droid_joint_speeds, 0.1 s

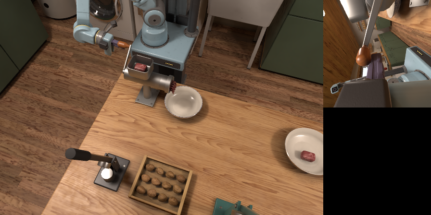R joints 66 32 40 129 20 97 -87, 376 -26 184, -1 99 -13, -1 -13 -99, 0. Torso joints 531. Base. Camera 1071 414 959, -50 -18 -85, -35 94 0

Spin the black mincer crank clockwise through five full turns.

[-0.21, -0.08, 0.10, -0.65, 0.04, 0.38, 0.46, 1.00, -0.001, 0.000, 0.000, 0.00]
